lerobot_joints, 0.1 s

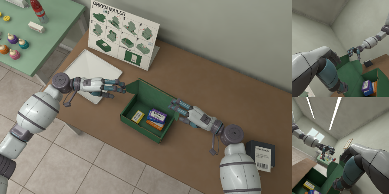R joints 49 39 -45 79 139 -53 -88, 728 -97 242, 17 75 -64, 14 63 77, 81, tips 21 7 153, 29 109 155, 6 109 154. L joints 36 40 -24 79 132 -59 -85, 719 207 234, 27 -75 -61, -22 57 -79, 81, tips 22 -7 153, 30 -109 155, 6 -109 154. Torso joints 561. Base. Camera 339 -93 1260, 37 14 -92, 37 -93 0
{"right_j1.pos": 49.0, "right_j2.pos": 39.3, "right_j3.pos": -44.8, "right_j4.pos": 78.6, "right_j5.pos": 139.4, "right_j6.pos": -53.1, "right_j7.pos": -87.8, "right_grip.pos": 68, "right_thumb_x.pos": 21.3, "right_thumb_y.pos": 7.3, "right_thumb_z.pos": 153.2, "right_index_x.pos": 29.3, "right_index_y.pos": 108.9, "right_index_z.pos": 154.7, "right_middle_x.pos": 5.8, "right_middle_y.pos": 108.6, "right_middle_z.pos": 154.4, "left_j1.pos": 36.4, "left_j2.pos": 39.6, "left_j3.pos": -24.2, "left_j4.pos": 79.4, "left_j5.pos": 132.0, "left_j6.pos": -58.8, "left_j7.pos": -84.8, "left_grip.pos": 68, "left_thumb_x.pos": 21.6, "left_thumb_y.pos": -7.4, "left_thumb_z.pos": 153.3, "left_index_x.pos": 29.9, "left_index_y.pos": -108.5, "left_index_z.pos": 155.0, "left_middle_x.pos": 6.0, "left_middle_y.pos": -108.6, "left_middle_z.pos": 154.2, "t1.pos": 561.4, "forward.pos": 0.0, "left.pos": 0.0, "turn_left.pos": 0.0}

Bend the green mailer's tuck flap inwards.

{"right_j1.pos": 47.3, "right_j2.pos": 40.8, "right_j3.pos": -44.1, "right_j4.pos": 81.3, "right_j5.pos": 139.5, "right_j6.pos": -52.3, "right_j7.pos": -87.4, "right_grip.pos": 68, "right_thumb_x.pos": 21.4, "right_thumb_y.pos": 6.5, "right_thumb_z.pos": 153.4, "right_index_x.pos": 29.3, "right_index_y.pos": 108.8, "right_index_z.pos": 154.7, "right_middle_x.pos": 5.6, "right_middle_y.pos": 108.6, "right_middle_z.pos": 154.4, "left_j1.pos": 36.4, "left_j2.pos": 39.6, "left_j3.pos": -24.2, "left_j4.pos": 79.4, "left_j5.pos": 132.1, "left_j6.pos": -58.8, "left_j7.pos": -84.8, "left_grip.pos": 68, "left_thumb_x.pos": 21.5, "left_thumb_y.pos": -7.0, "left_thumb_z.pos": 152.8, "left_index_x.pos": 29.9, "left_index_y.pos": -108.5, "left_index_z.pos": 155.0, "left_middle_x.pos": 6.0, "left_middle_y.pos": -108.4, "left_middle_z.pos": 154.2, "t1.pos": 561.4, "forward.pos": 0.0, "left.pos": 0.0, "turn_left.pos": 0.0}
